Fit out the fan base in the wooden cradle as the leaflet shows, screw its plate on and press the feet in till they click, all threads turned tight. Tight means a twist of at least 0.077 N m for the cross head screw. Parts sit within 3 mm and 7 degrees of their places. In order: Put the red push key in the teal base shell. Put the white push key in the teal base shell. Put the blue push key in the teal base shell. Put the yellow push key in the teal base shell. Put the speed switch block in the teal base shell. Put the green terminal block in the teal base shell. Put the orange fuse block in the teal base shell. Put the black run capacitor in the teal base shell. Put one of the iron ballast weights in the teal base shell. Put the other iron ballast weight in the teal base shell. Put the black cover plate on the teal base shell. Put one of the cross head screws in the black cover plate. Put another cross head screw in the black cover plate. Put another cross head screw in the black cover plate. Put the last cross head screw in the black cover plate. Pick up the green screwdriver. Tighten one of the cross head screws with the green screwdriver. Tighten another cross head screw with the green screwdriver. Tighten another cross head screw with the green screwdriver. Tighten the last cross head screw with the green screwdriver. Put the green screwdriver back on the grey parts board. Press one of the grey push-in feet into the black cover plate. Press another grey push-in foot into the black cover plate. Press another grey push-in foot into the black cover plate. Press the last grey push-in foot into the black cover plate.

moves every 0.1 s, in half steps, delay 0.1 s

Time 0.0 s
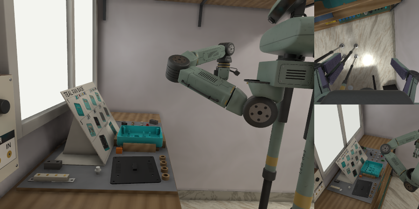C511 R589534534500600500518500598120e523501479

hold
R476502505500498500500
R442506511500496502460e484504472
R412510517499492504500e479500458
R393510521501490506500e476504453
R382510523501490506500e481488447
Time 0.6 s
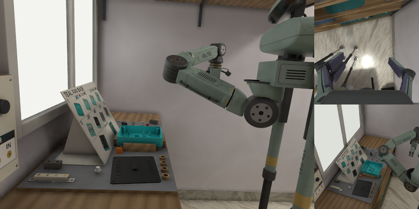C511 R572536538498600500513501599103e519502471

R380510524500490508500e489482450
R380508522500488508500e490492463
R382508524500488508500
R380510524502488509500
R380510524502488509500
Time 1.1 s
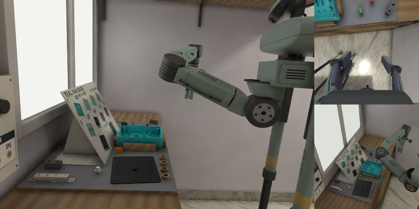C511 R540539544492600499503501600080e516501462

R382510524502488509500
R384510525502490509500
R394510523503492507500
R414508517501494504500
R446504512501496504500
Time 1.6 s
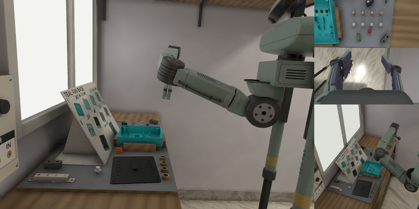C511 R511541549488599499494501600080e515503463

hold
R497500503
hold
hold
R496514501502480498500
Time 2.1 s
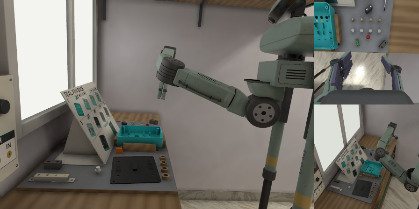C511 R508542550486599499493500600080e515503463

R488536499507450497460
R480552499509432496460
R476552499510426494460
R476548499510422494460
R476546499509422496462
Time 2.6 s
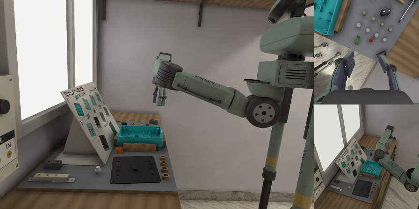C511 R503553550491600499438495578058e513509462

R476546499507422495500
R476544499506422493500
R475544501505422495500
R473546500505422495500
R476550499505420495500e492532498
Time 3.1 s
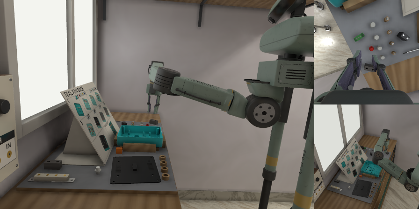C511 R496566550497600500401497517029e511514461

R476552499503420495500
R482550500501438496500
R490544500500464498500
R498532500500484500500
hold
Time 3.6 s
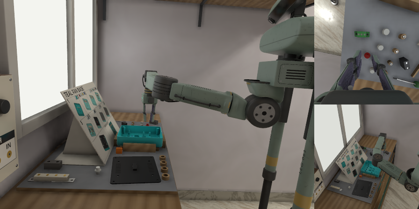C511 R492578549500600500405500470029e510521461

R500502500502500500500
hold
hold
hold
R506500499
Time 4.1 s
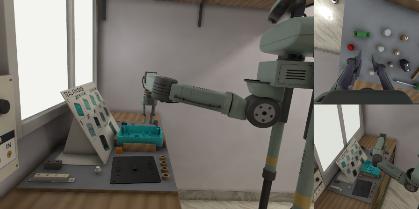C511 R492578549500600500405500470029e510521461

R528500494
R552500487
R555498486
R541500489
R524500495
